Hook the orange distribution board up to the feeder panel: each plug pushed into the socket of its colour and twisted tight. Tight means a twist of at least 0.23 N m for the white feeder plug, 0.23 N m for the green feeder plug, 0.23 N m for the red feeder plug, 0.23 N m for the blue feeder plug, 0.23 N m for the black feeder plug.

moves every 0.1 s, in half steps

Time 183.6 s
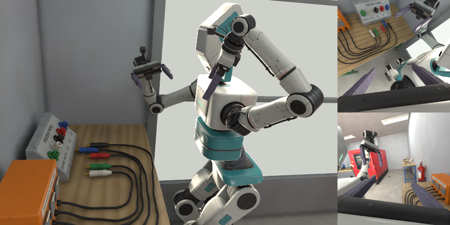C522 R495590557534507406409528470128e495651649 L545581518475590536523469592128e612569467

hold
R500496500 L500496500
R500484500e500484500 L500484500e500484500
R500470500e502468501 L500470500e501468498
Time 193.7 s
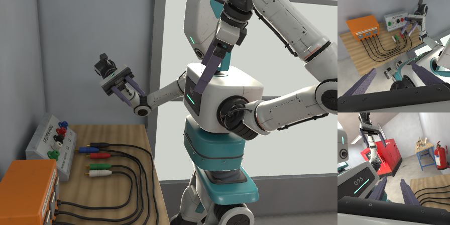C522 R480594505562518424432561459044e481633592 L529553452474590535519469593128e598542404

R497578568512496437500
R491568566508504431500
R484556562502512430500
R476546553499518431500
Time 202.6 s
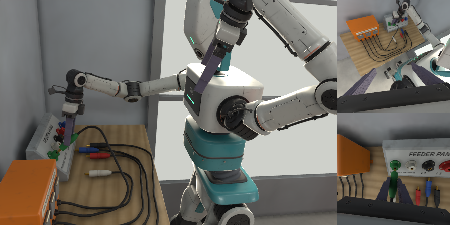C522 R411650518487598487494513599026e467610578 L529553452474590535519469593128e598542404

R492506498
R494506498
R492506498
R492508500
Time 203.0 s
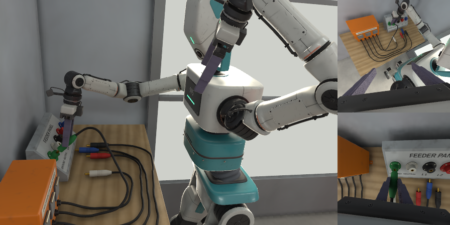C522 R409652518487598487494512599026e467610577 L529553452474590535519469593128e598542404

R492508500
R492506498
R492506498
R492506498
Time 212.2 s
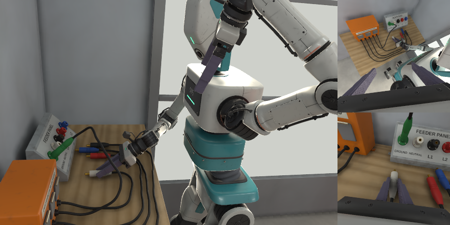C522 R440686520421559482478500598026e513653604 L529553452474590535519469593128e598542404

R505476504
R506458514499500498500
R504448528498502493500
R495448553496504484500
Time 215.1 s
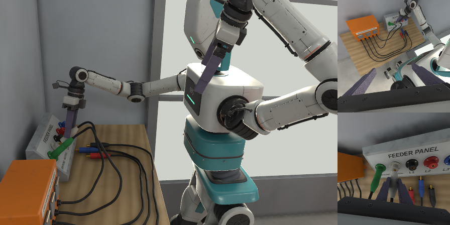C522 R406652535487596477507524597026e471615592 L529553452474590535519469593128e598541404

R492506498
R492506498
R494506498
R494504500
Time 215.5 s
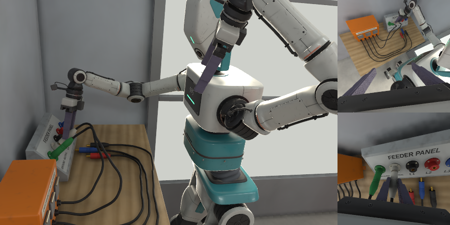C522 R404653535487596477507524597026e470615591 L529553452474590535519469593128e598541404

R494506500
R494506498
R494504498
R496502499
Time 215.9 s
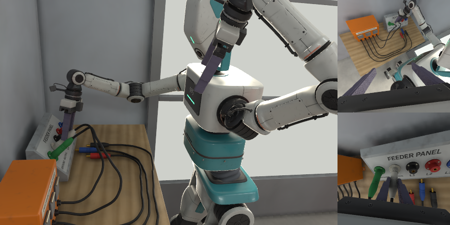C522 R403655535487596477507524597026e470615590 L529553452474590535519469593128e598541404

hold
hold
R496502501488510497500
R496502499476524495500
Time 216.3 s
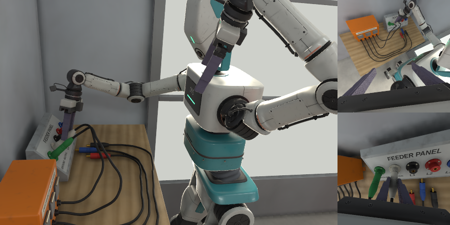C522 R403655535487596474510527596026e471616591 L529553452474590535519469593128e598541404

R496502499466534494500
R496502499459542492500
R496502499455546491500
R496502499453548490500
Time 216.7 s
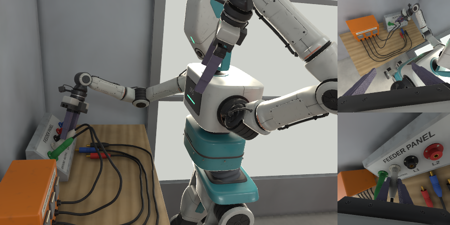C522 R403655534482587455534549580026e478625599 L529553452474590535519469593128e598541404

R496502499453548490500
R496502499453548490500
R496502499451550490500
R496502499451550490500
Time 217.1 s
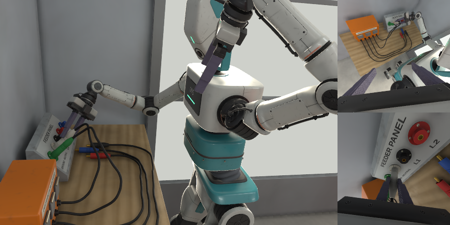C522 R403655534464566434564569535026e491638605 L529553452474590535519469593128e598541404

R496502499455548491500
R496502499457546491500
R496502499457544491500
R498502501460540493500e565552465
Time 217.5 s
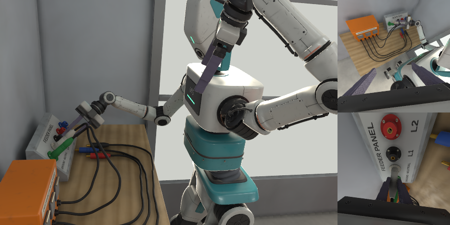C522 R402654534444546431572568488026e506650604 L529553452474590535519469593128e598541404

R498502501464538494500
R498502501467536492500
R498502501467532492500
R498502499470528495500
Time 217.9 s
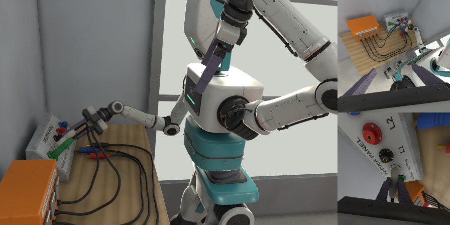C522 R402654534431534436568559458026e518658595 L529553452474590535519469593128e598542404

R498502499478522496500
R498502499483518495500
hold
hold
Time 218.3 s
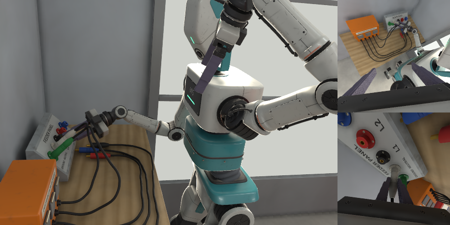C522 R402654534423528442563551441026e523661589 L529553452474590535519469593128e598542404

R500500500500500500500
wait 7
R500500500500500500519
hold
hold
hold
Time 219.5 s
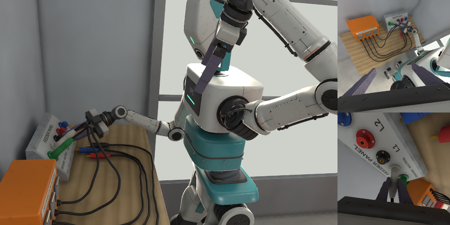C522 R402654534424528442563551442025e523661589 L529553452474590535519469593128e598542404

hold
hold
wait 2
R504502507498502499500
R512506516
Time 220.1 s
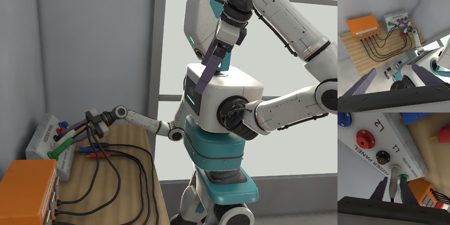C522 R402654535423528442563551441044e523661589 L529553452474590535519469593128e598542404

R521508527
R526506539505498504500
R527506550519492508500
R526504553532486511500
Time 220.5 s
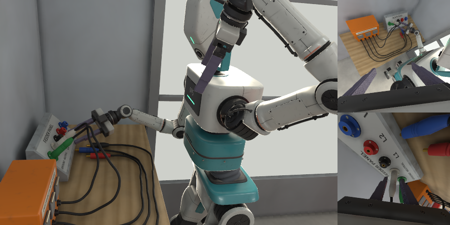C522 R408656543424529442563556446044e529660598 L529553452474590535519469593128e598542404

R521504556541482516500e505472576
R517504557545480517500
R515502556547478516500
R515502556547478516500
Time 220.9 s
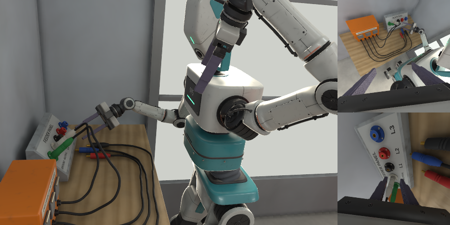C522 R412657556428540443560577478044e529652616 L529553452474590535519469593128e598542404

R517502557547480518500
R517504557549480518500e508456557
R515504556549478518500e508456552
R516506553547478518500
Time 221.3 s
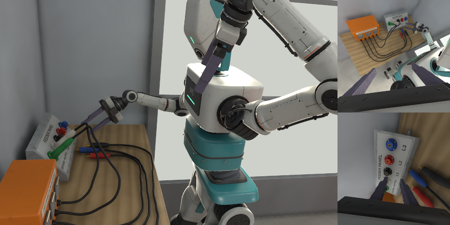C522 R415657568431550448548586518044e530642629 L529553452474590535519469593128e598542404

R517514542549478518500
R518520530551478519500
R522524519549480518500
R521528513549480518500e514482515
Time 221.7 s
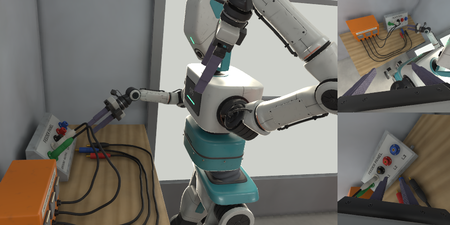C522 R420661576431558457530577556044e533634638 L529553452474590535519469593128e598542404

R522528511549480518500e513486512
R522528511547480516500e513486512
R522528511547478516500e512488510
R522528511549478518500
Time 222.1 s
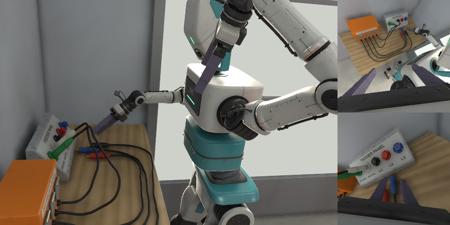C522 R424667578429562467512557581044e536631640 L529553452474590535519469593128e598542404

R522528511549478518500
R519526512549480518500
R520524510547480518500
R518522509542482514500e520504497
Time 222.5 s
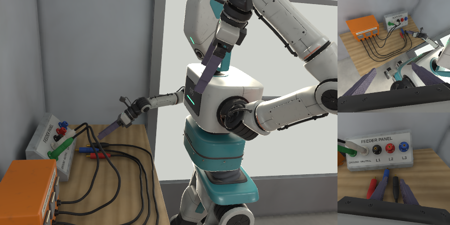C522 R429673581423561480488518598044e540630641 L529553452474590535519469593128e598542404

R512516508532486511500
R509512505521492508500
hold
hold
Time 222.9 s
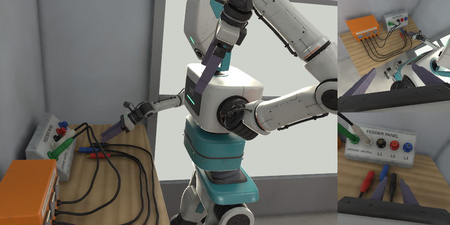C522 R431676582421559484480500598044e543631640 L529553452474590535519469593128e598542404

R500500500500500500500
hold
R498502499
R492514500
R484526497
R480534496
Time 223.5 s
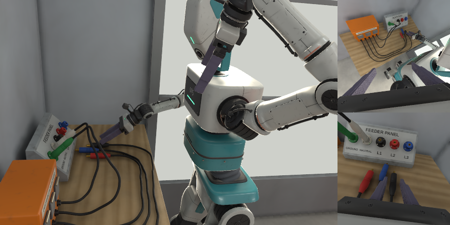C522 R430679581421559484480500598044e541633639 L529553452474590535519469593128e598542404

R478536496
R484528497
R490518497
R496508499
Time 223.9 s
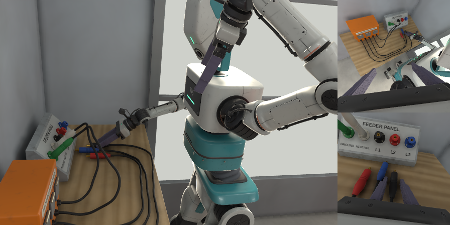C522 R426685581421559484481500598044e539636636 L529553452474590535519469593128e598542404

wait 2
R500500500500500500460
R500500500500500500460
R500500500500500500460
hold
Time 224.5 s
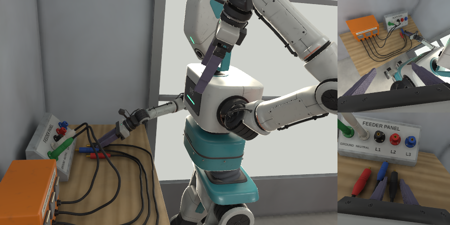C522 R426685581421559484480500598034e539636636 L529553452474590535519469593128e598542404

hold
R500500500500500500474
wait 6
R502488501
R504474499501500498500
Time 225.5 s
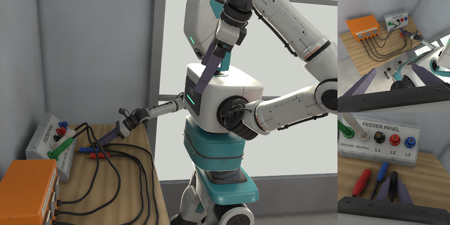C522 R426684581421559484481500598026e539636636 L529553452474590535519469593128e598542404

R504454493498502493500e479480515
R498438485496504486500e459480511
R488434471495504476500e428490498
R479438458493504467500e400502477
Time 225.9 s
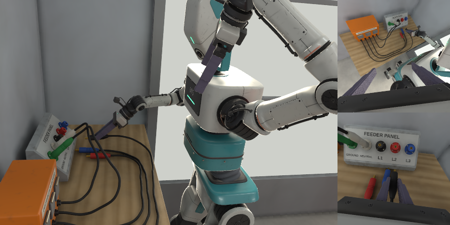C522 R425671576430570485484506599026e530632638 L529553452474590535519469593128e598542404

R474442453492506462500
R470442454490506462500
R468440453490506462500
R465436448491508460500
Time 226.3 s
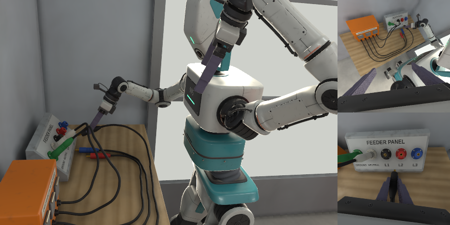C522 R418659566453587482492516598026e503633626 L529553452474590535519470593128e598541404

R460430445490508455500
R458436446490508457500
R459452455492508464500e412432430
R463476470493506475500e443436460
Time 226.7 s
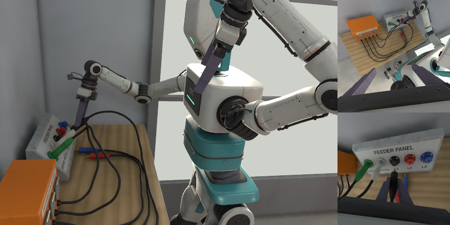C522 R410647554481596478503523597026e479621607 L529553452474590535519469593128e598542404

R466500488496504486500e470454483
R474514497498502493500e486476492
R482512499499502498500
R490506499498502499500
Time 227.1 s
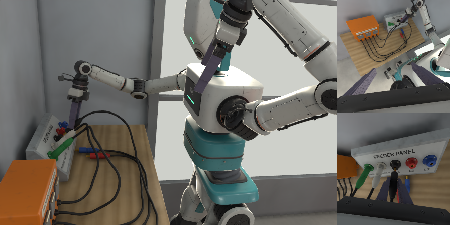C522 R405649553486596477506524597026e474615603 L529553452474590535519469593128e598542404

hold
hold
R500498500501500498500
R500500500
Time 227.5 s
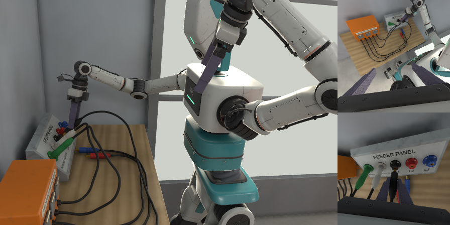C522 R404649553486596477506524597026e474614603 L529553452474590535519469593128e598542404

R496502499
R494504500
R494506500
R494506498
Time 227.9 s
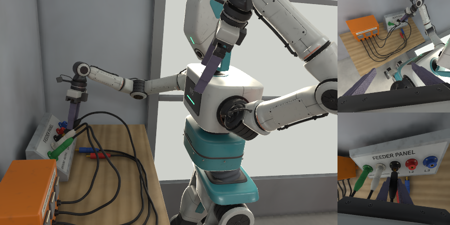C522 R403651553486596477506524597026e473614602 L529553452474590535519469593128e598542404

R492506498
R492506498
R494506498
R492506500
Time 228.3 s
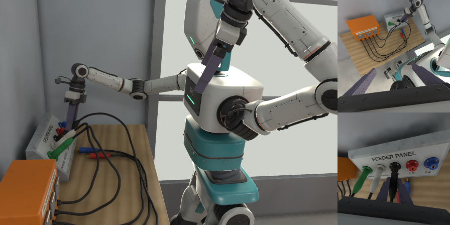C522 R402652553486596477506524597026e473614601 L529553452474590535519469593128e598542404

R492506500
R494506500
R494506498
R492506498
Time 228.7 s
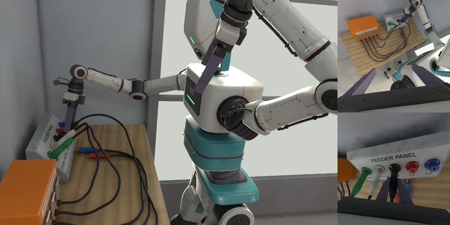C522 R400654553486596477506524597026e473614600 L529553452474590535519469593128e598542404

R492506498
R494504500
R496502501
hold
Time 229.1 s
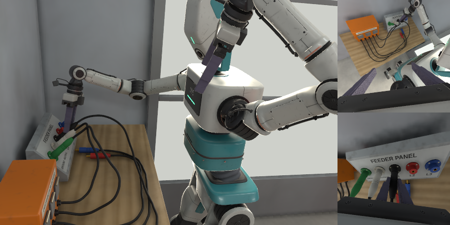C522 R399655552487596477506524597026e472614599 L529553452474590535519469593128e598542404

hold
R496502501488512499500
R496502501476524495500
R496502499466534494500
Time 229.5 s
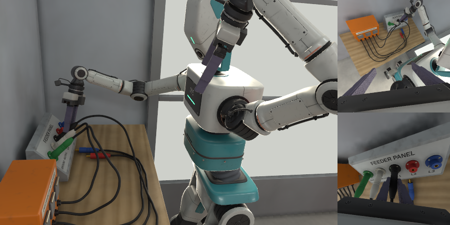C522 R399655552485593467518535592026e474616601 L529553452474590535519469593128e598542404

R496502499459542492500
R496502499455546491500
R496502499452548492500
R496502499452550492500
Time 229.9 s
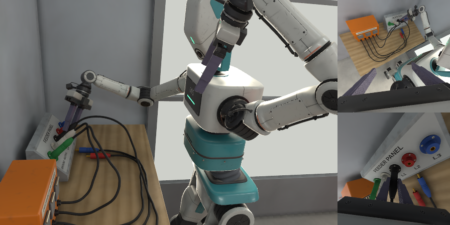C522 R399655552477581446546558568026e482626609 L529553452474590535519469593128e598542404

R496502501453548490500
R496502501453548490500
R496502501453550490500
R496502501455548491500
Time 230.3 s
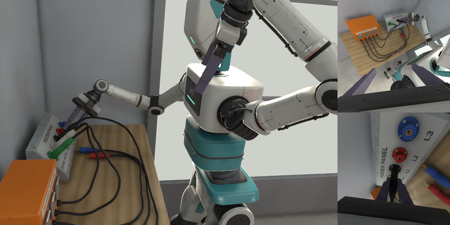C522 R399655552456558431569571516026e496638613 L529553452474590535519469593128e598542404

R496502501457546491500
R496502499459544492500
R498502501460542493500
R498502501464538494500
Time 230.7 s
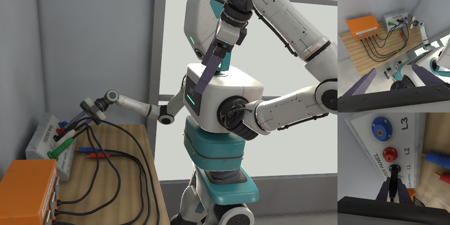C522 R399654552440542432572566478026e510649611 L529553452474590535519469593128e598542404

R498502501467534492500e549540462
R498502501469532493500
R498502501470530495500
R498502501476522495500
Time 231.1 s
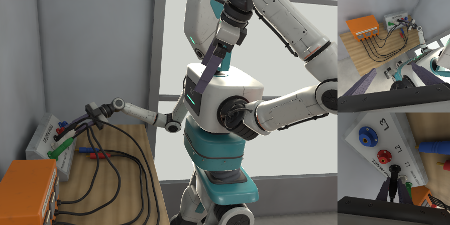C522 R399654552426530440565554447026e519656603 L529553452474590535519469593128e598542404

R498502499484516497500
R498502499488512497500
hold
hold
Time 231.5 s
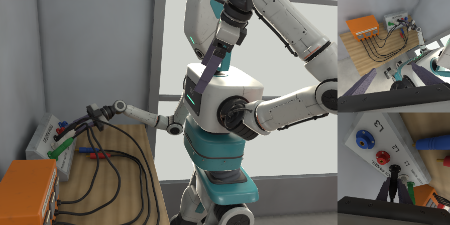C522 R399654552423528442563551441025e522658600 L529553452474590535519469593128e598542404

R498502501498502499519
hold
hold
R500502500
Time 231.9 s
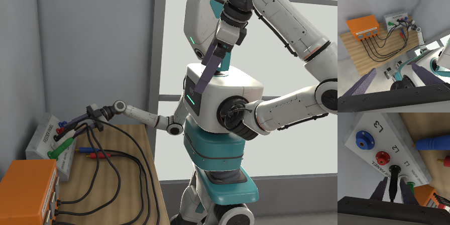C522 R398655552423528443563550440044e522658600 L529553452474590535519469593128e598542404

hold
hold
hold
R507502506
R514502517
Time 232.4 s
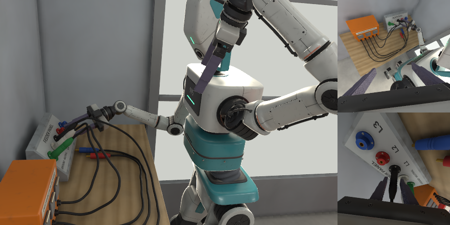C522 R399655553423528443562550440044e523658600 L529553452474590535519469593128e598542404

R523504530503498503500
R531506536508494507500
R532504534519488512500
R528502527530482519500
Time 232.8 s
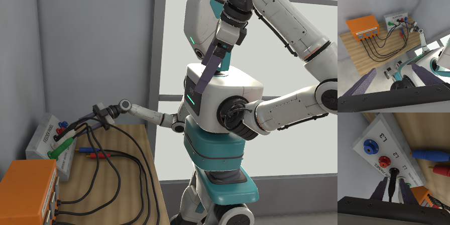C522 R404656559424528442562555445044e529657608 L529553452474590535519469593128e598542404

R525500522539478524500e511480541
R523500521542476527500
R522500519544474527500
R523502521546472528500
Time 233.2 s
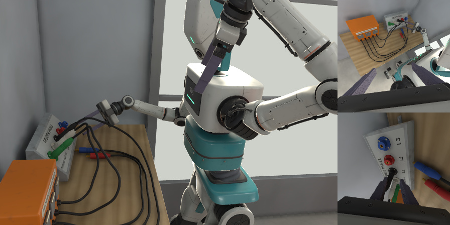C522 R411656565429533438555581480044e531652617 L529553452474590535519469593128e598541404

R523502521546472528500
R522502519546474528500
R522502517545474530500
R523506515544474527500
